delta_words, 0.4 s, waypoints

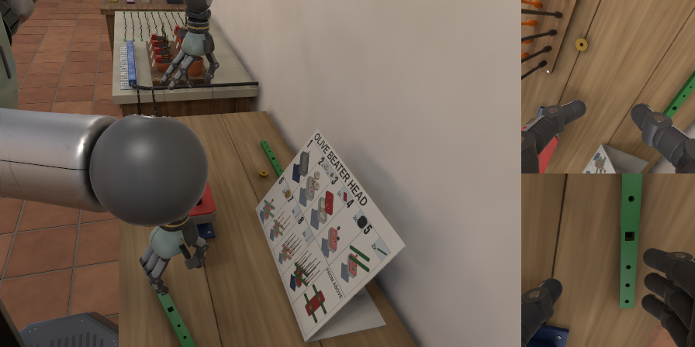R -126 647 520, -1 100 1, -81 -1 -59, 72, tips 0 -50 145, 23 38 147, 0 39 147, -23 37 146. L -148 463 1079, 0 100 0, 79 0 61, 39, tips 0 29 145, 23 -102 129, 0 -27 147, -23 -103 129. Base. Camera 746, 4 59 81, 100 -8 0

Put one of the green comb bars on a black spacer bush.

R left 13 down 46 near 37 cw 3 close 24t500515500i500490500m500488500r500490500 L right 0 tipaway 0 open 1t500501500i500500500m500500500r500501500 B500500500
